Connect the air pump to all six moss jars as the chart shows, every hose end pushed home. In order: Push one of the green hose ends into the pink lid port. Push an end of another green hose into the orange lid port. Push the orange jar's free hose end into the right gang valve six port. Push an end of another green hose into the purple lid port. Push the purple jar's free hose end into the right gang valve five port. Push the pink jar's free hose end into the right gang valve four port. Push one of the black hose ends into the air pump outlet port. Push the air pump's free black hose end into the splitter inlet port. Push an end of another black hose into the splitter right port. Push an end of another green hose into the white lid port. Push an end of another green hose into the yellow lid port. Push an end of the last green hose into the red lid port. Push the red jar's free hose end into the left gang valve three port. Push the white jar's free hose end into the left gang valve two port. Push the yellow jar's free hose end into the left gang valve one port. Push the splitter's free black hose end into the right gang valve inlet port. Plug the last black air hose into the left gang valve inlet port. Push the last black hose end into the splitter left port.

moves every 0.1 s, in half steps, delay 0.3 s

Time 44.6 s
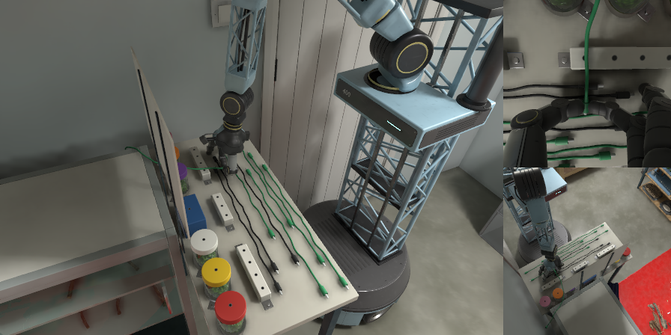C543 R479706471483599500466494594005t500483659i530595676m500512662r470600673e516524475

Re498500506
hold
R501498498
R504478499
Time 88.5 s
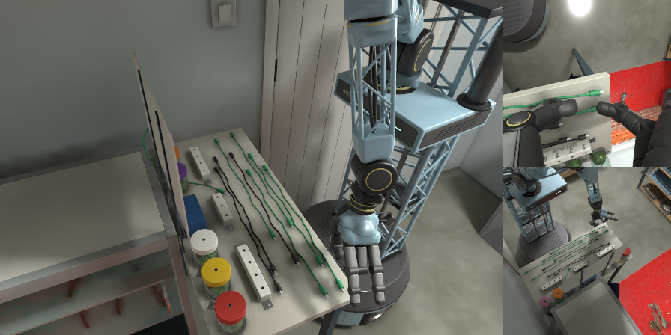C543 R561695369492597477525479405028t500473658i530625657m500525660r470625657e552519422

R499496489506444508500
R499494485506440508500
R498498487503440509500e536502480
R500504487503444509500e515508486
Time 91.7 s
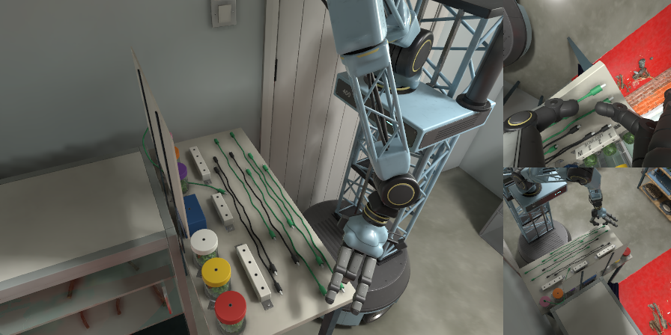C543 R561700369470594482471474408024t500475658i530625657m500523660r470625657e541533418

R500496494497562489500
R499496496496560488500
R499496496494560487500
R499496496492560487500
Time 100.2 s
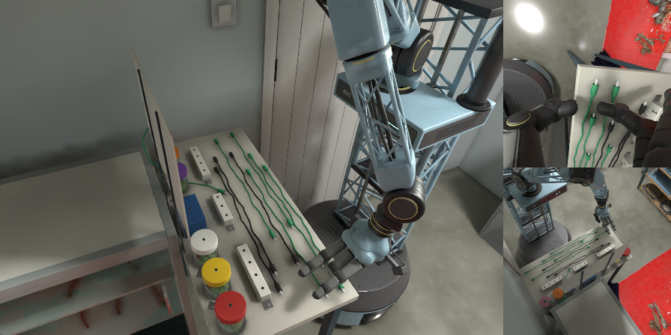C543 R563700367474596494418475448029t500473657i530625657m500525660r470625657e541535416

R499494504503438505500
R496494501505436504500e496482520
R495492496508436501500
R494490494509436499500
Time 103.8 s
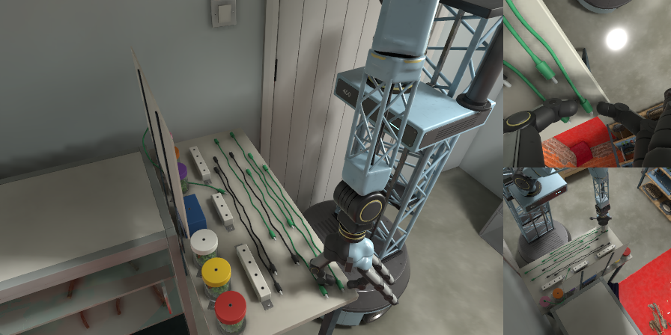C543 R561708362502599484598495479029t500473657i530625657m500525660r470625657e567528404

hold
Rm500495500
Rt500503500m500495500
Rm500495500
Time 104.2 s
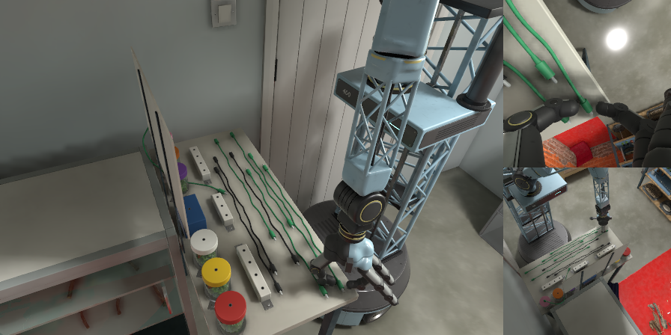C543 R561708362502599484598495479024t500476657i530625657m500523660r470625657e567528404

Rt500503500m500495500
Rt500503500m500495500
Rt500504500m500495500
Rt500499500m500499500
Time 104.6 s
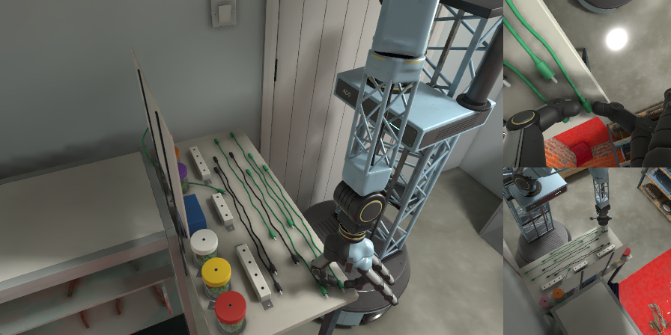C543 R561708362502599484598495479015t500479658i530625657m500517660r470625657e567528404

Rt500505497i500497503m500491495r500496503
Rt500511493i500493506m500482488r500493506
Rt500515490i500493506m500477483r500493506
Rt500514492i500492506m500478485r500492506
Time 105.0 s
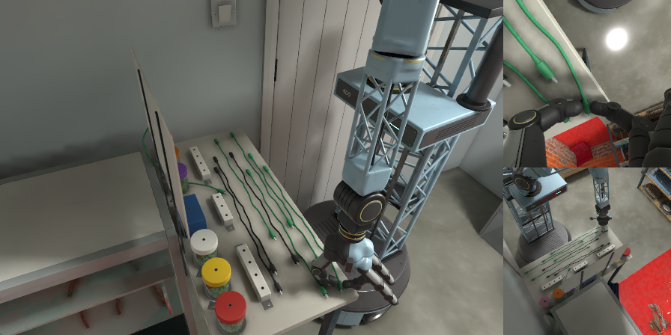C543 R561708362502599484598495479010t500480658i530625657m500514660r470625657e567528404

Rt500516491i500492506m500476484r500492506
Ri500492506r500492506
Rt500516491i500492505r500492505
Ri500492505m500475483r500492505
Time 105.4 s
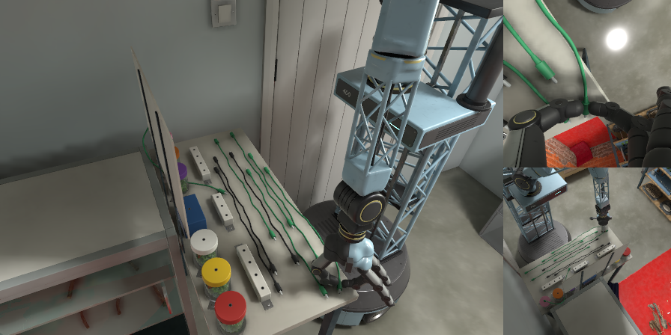C543 R561708362502599484598495479006t500482657i530616664m500512659r470616664e567528404

Ri500492505r500492505
R497488501498502499500i500492505r500492505
R492464504496506501500i500493504r500493504
R483438507491514501500
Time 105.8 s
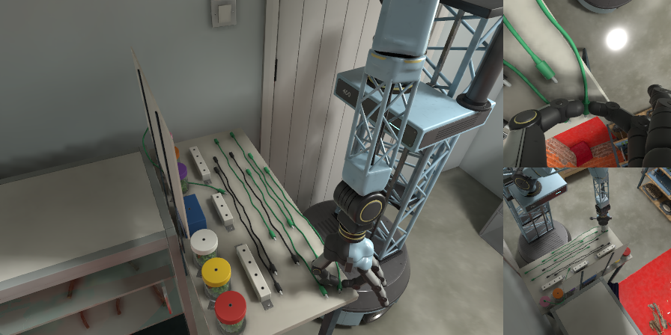C543 R561708362502599484598495479005t500483657i530606670m500512660r470606671e567528404

R475418511489520503500
R465414516485526501500
R461420516482528503500i500498501r500499500
R459428516482530503500
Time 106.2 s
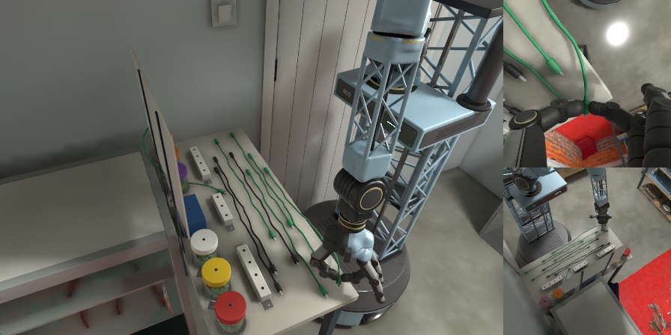C543 R558699363500598479596495473005t500483657i530599675m500512660r470599675e567522410

R455426514482534504500r500498500e480452586
R450418517478540508500r500497501e491450590
R444410521475544511500
R440406522474546515500
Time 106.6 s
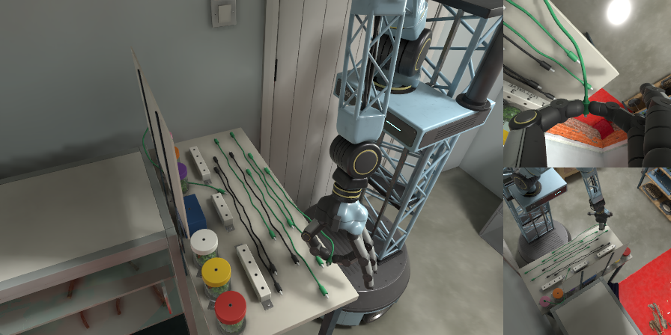C543 R550682366492595469589492454005t500483657i530597676m500512660r470597675e561510428

R441408520476548515500
R442408521480548516500
R446410524482550517500
R448412529484552518500e564466534
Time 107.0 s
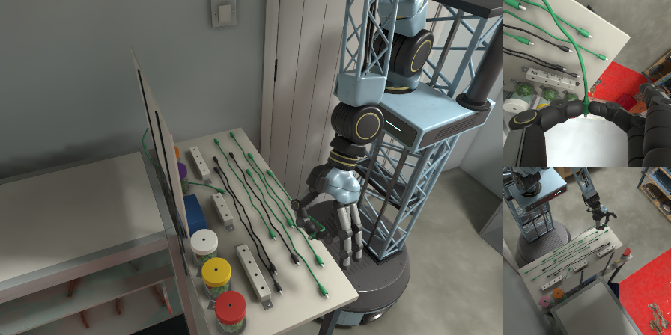C543 R538663370473587459571489430005t500483657i530597676m500512660r470595676e562500446

R454422535489552513500e552472532
R461432542495552509500e549478529
R471442549497552503500
R478450554498552499500
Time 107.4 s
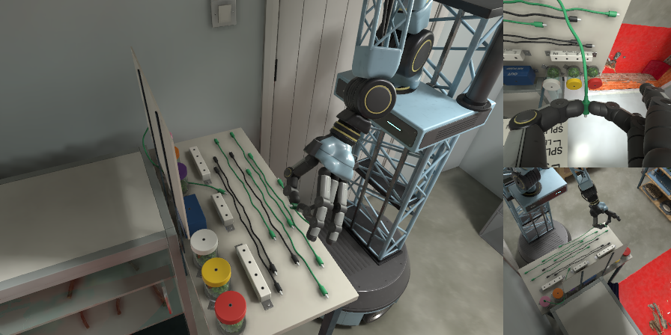C543 R526645375449577462543485411005t500483657i530597676m500512660r470594676e574491456

R481452557499552496500
R482454559500552494500
R486456561498552493500
R485456563498552493500
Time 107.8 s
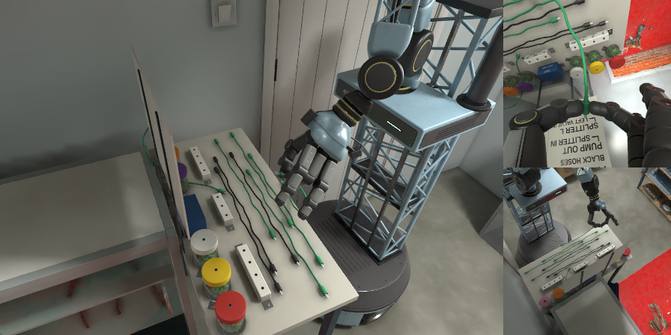C543 R520633386438576481509482402005t500483657i530597676m500512660r470594676e584487463

R483456562496552492500
R482456561496552492500
R482454561496552492500
R483456562496552492500
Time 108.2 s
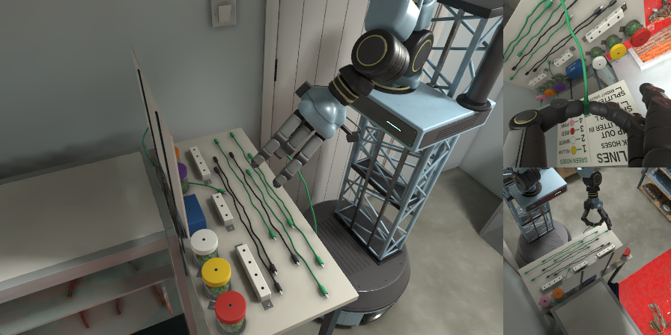C543 R516624399438579502472481406005t500483657i530597676m500512660r470594676e590484469

R483456562494552494500
R482456561493552496500
R482454561495552496500
R482454561495552496500
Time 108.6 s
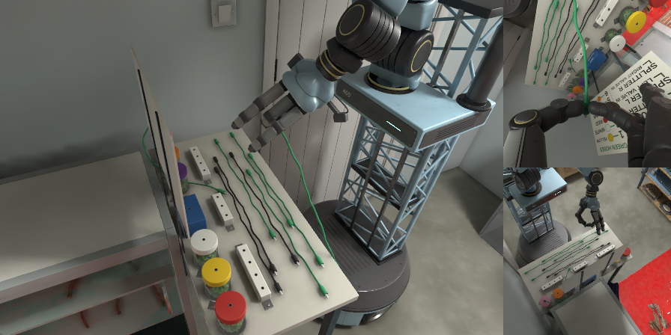C543 R513614413446582520439479423005t500483657i530597676m500512660r470594676e594483475

R483458562492552497500
R486460561492552499500
R494462555491550501500
R508470547488548504500
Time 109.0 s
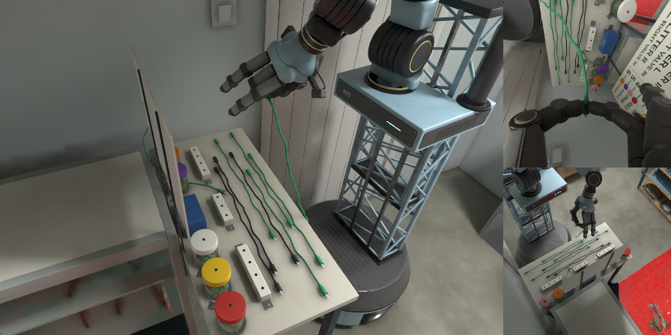C543 R510605426458585533415477452005t500483657i530597676m500512660r470594676e596482479

R521478537487548508500
R537486527485546512500
R549496517487542515500
R559500511485540518500
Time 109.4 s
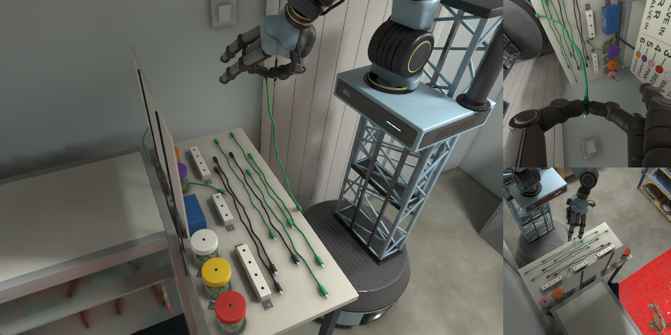C543 R510598437469587538405473486005t500483657i530597676m500512660r470594676e600481484

R564502509487540521500
R567504508489540521500
R566506505490538522500
R566506505495538521500
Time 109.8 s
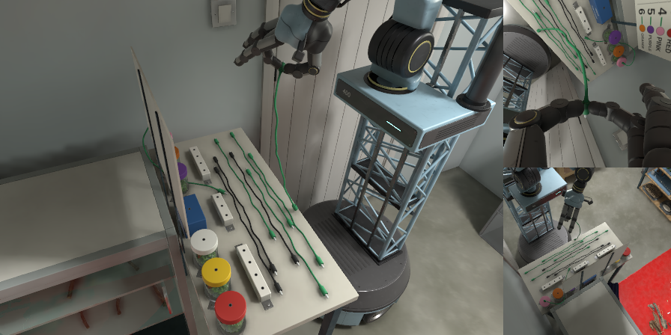C543 R521597441471588538410462519005t500483657i530597676m500512660r470594676e608480489

R566506505497538522500t500515491m500474481
R562506504497534522500
R556504504500532519500
R549504504501528515500
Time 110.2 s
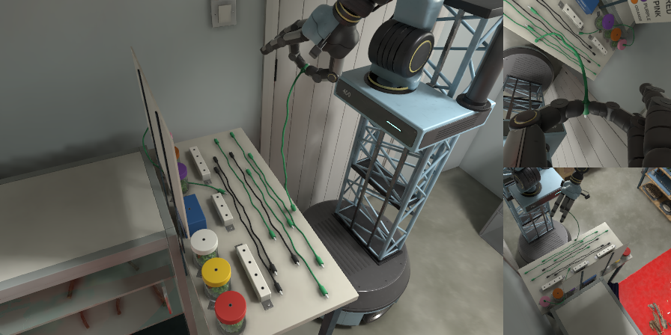C543 R534598442468585542426450545005t500483657i530597676m500512660r470594676e616480493

R540506501502522513500
R531504502503518511500
R524502504502512507500
R510500501501506503500
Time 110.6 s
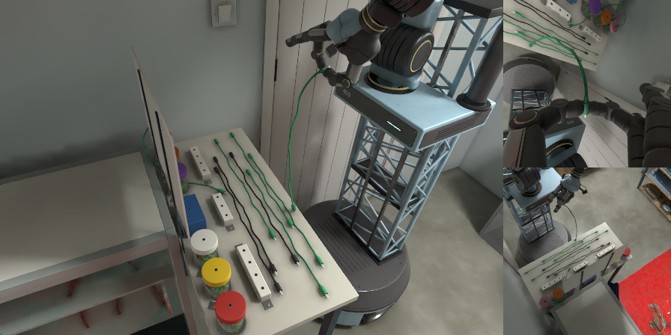C543 R546599443465580548445441559005t500483657i530597676m500512660r470594676e618481494

hold
hold
R500500500
hold
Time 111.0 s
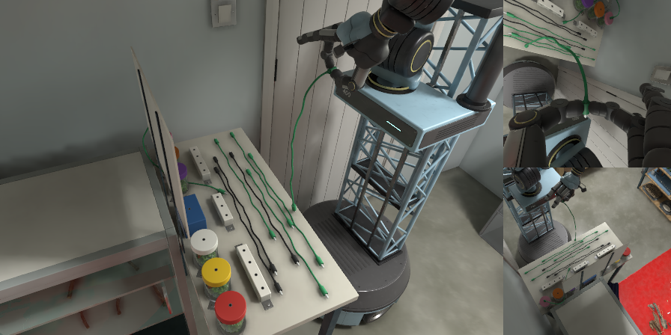C543 R550599443465578552453438562005t500483657i530597676m500512660r470594676e617481494

hold
R500502500
hold
hold
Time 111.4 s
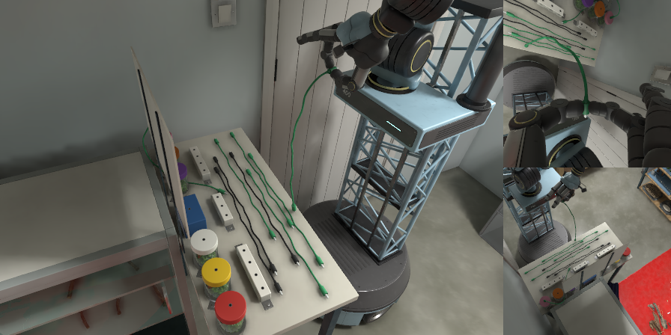C543 R550599443465578552453438562005t500483657i530597676m500512660r470594676e617480493

hold
hold
R490502499497506503500
R482506496495512509500
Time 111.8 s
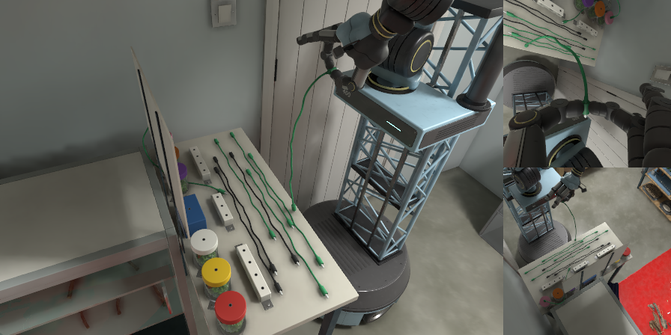C543 R550600443465578552452438562005t500483657i530597676m500512660r470594676e617480493

R476512496493516515500
R473518497492518518500
R471520499493520521500
R469522498494522523500
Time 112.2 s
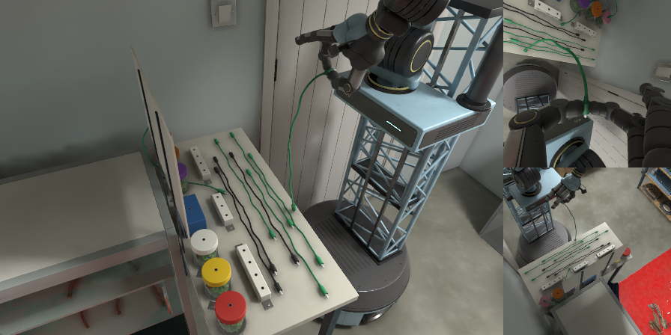C543 R547600443465578552459437566005t500483657i530597676m500512660r470594676e616480492

R467524497494522525500
R467524497496522526500
R469522498500522525500
R465524497502522526500
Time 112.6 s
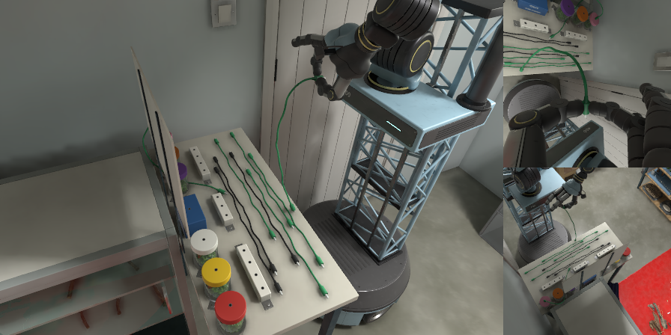C543 R541605442462575554479436574005t500483657i530597676m500512660r470594676e609480487

R462526500502518526500
R458528505503516528500
R447530512502510530500
R435538516504504533500
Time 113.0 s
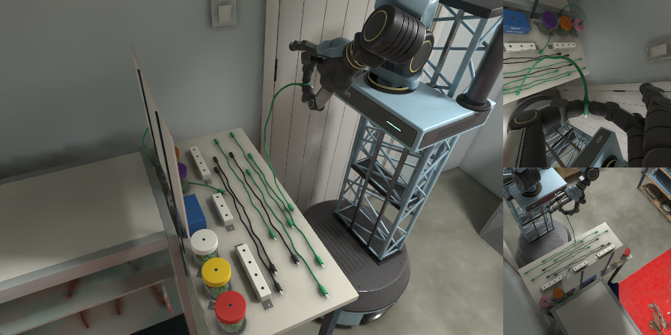C543 R534610442458568560503435576005t500483657i530597676m500512660r470594676e598482478

R426542526504496537500
R418546532504490539500
R410548535505486542500
R407550538505484542500e420546429
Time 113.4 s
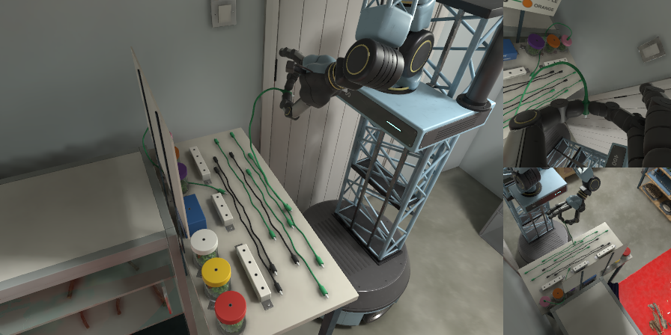C543 R522616445449556565523436573005t500483657i530597676m500512660r470594676e585485468

R408550537504484539500
R413546534504486539500
R413550534501486536500
R405558531495484534500
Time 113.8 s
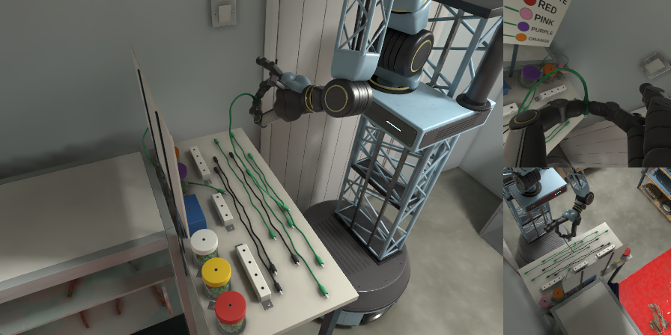C543 R503626452430537561534442574005t500483657i530597676m500512660r470594676e570493455

R401564530488482530500
R402566528482480528500
R403568526477480524500
R401570524475480519500
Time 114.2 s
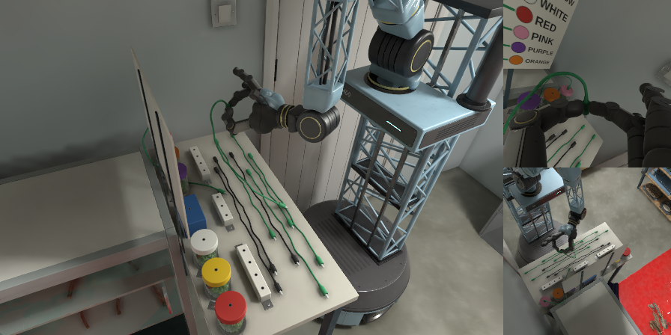C543 R483637459418519554541453578005t500483657i530597676m500512660r470594676e551507442

R401570524473482516500
R401570524473482516500
R406572521474482515500
R413572521477484513500
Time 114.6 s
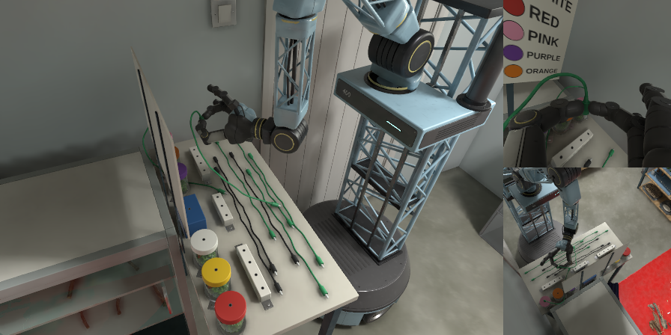C543 R463651463410514541536473589005t500483657i530597676m500512660r470594676e531524439

R424568519482486511500
R438562515487490508500
R452552511490492505500
R464542507493494502500
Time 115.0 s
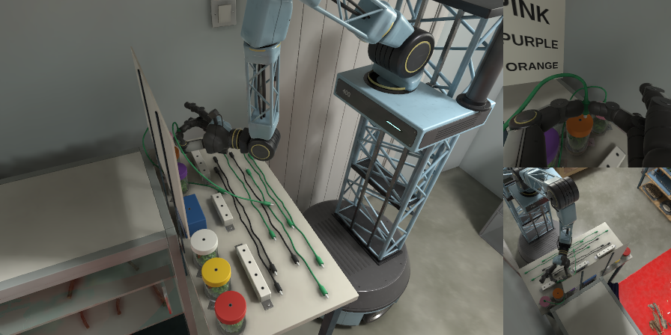C543 R444666467405510530529493595005t500483657i530597676m500512660r470594676e514541443

R477526505
R491512503
hold
hold
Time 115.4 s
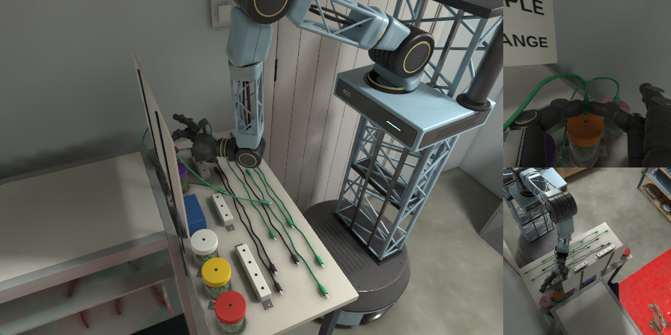C543 R434677469403508525525500597005t500483657i530597676m500512660r470594676e505554446

hold
hold
hold
hold
